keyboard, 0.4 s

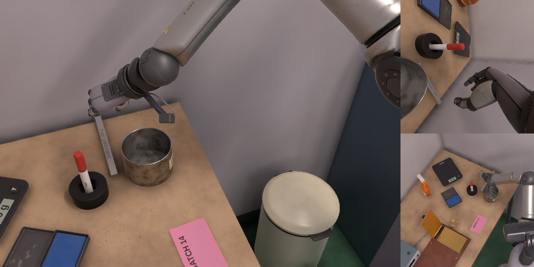R -191 607 658, -19 82 54, -94 0 -33, 20, tips 12 17 105, 13 62 105, 6 36 63, -8 34 55. Camera 1525, 0 72 70, 100 0 0

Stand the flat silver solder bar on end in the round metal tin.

> a21 f77 w20 k9 q1 l3 x1
